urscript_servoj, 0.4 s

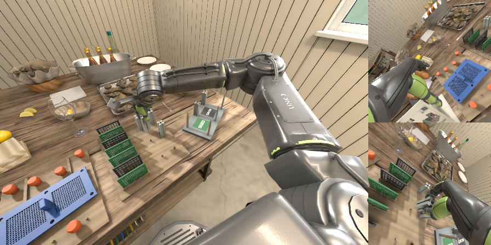R joints 102 30 -98 104 64 -69 68, 525 -50 168, 2 -2 -100, 97 22 1, 20, tips 16 29 124, 24 65 125, 7 64 125, -9 40 61, -21 39 55. L joints 111 93 -69 118 -87 93 -154, 354 414 324, 1 -1 -100, -100 0 -1, 96, tips 15 12 123, 21 -106 124, 4 -106 125, -13 -107 122, -28 -104 102. Torso joints 333. Base. Camera 95 -32 544, 64 -30 -71, -42 -91 0
servoj([1.7730, 0.5233, -1.7184, 1.8226, 1.1118, -1.2051, 1.1926]) # right
rq_move(201) # right
set_thumb([0.016, 0.029, 0.124]) # right
set_index([0.024, 0.065, 0.125]) # right
set_middle([0.007, 0.064, 0.125]) # right
set_ring([-0.009, 0.040, 0.061]) # right
set_little([-0.021, 0.039, 0.055]) # right
servoj([1.9334, 1.6145, -1.2056, 2.0585, -1.5193, 1.6288, -2.6913]) # left
rq_move(0) # left
set_thumb([0.015, 0.012, 0.123]) # left
set_index([0.021, -0.106, 0.124]) # left
set_middle([0.004, -0.106, 0.125]) # left
set_ring([-0.013, -0.107, 0.122]) # left
set_little([-0.028, -0.104, 0.102]) # left
set_torso([0.333])
set_base([0.000, 0.000, 0.0000])

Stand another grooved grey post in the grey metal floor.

servoj([1.8502, 0.6134, -1.6327, 1.8134, 1.2651, -1.2359, 0.9922]) # right
rq_move(240) # right
set_thumb([0.016, 0.048, 0.118]) # right
set_index([0.022, 0.055, 0.122]) # right
set_middle([0.006, 0.054, 0.121]) # right
set_ring([-0.009, 0.041, 0.057]) # right
set_little([-0.021, 0.040, 0.052]) # right
servoj([1.9329, 1.6137, -1.2064, 2.0607, -1.5204, 1.6286, -2.6892]) # left
set_base([0.000, 0.000, -0.0002])
